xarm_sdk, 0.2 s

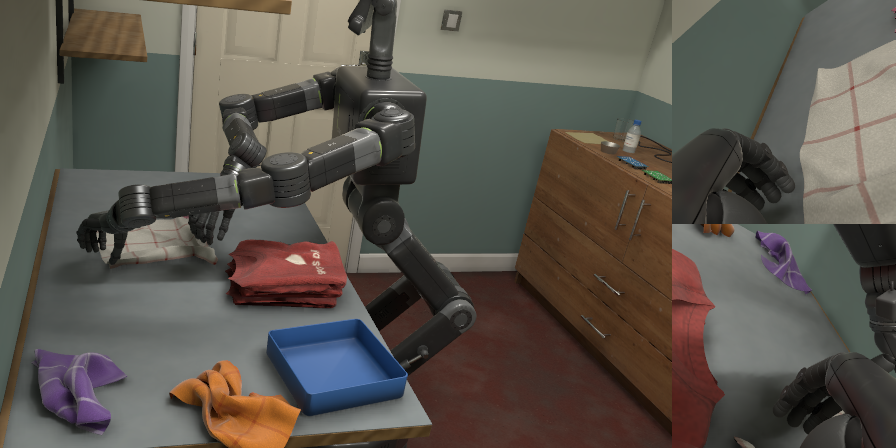R 427 243 63, 11 13 -98, 63 76 17, 36, tips 15 22 125, 21 72 125, 4 72 125, -12 73 122, -28 74 109. L 665 267 31, 11 -17 -98, -53 82 -20, 36, tips 15 -21 124, 21 -72 125, 4 -72 125, -12 -73 121, -27 -75 109. Base. Camera 586 1742 784, -26 -88 -40, -96 23 13
right.set_servo_cartesian([427.1, 242.8, 63.1, 170.0, 0.0, 140.4])
right.set_gripper_position(316)
right.move_thumb(15.1, 21.6, 124.7)
right.move_index(21.1, 72.2, 125.2)
right.move_middle(4.0, 72.4, 125.2)
right.move_ring(-12.3, 72.9, 121.5)
right.move_little(-27.7, 74.4, 108.7)
left.set_servo_cartesian([664.8, 267.4, 31.0, -168.2, 0.0, -146.9])
left.set_gripper_position(323)
left.move_thumb(15.0, -21.0, 123.8)
left.move_index(21.2, -72.5, 124.9)
left.move_middle(4.4, -72.4, 125.2)
left.move_ring(-12.5, -73.0, 121.3)
left.move_little(-27.4, -74.8, 109.0)
base.move(0.0, 0.0, 0.0)

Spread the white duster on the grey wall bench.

right.set_servo_cartesian([423.7, 230.2, 77.7, 170.1, 0.0, 136.9])
right.move_thumb(15.0, 21.8, 124.7)
right.move_index(21.1, 72.3, 125.2)
right.move_middle(4.0, 72.3, 125.2)
right.move_ring(-12.9, 72.8, 121.6)
right.move_little(-28.2, 74.3, 109.2)
left.set_servo_cartesian([664.7, 267.3, 30.8, -168.2, 0.0, -146.9])
left.set_gripper_position(327)
left.move_thumb(14.9, -20.5, 123.9)
left.move_index(21.3, -72.5, 124.9)
left.move_middle(4.4, -72.4, 125.1)
left.move_ring(-12.4, -73.0, 121.3)
left.move_little(-27.3, -74.8, 108.8)
base.move(0.0, 0.2, 0.0)
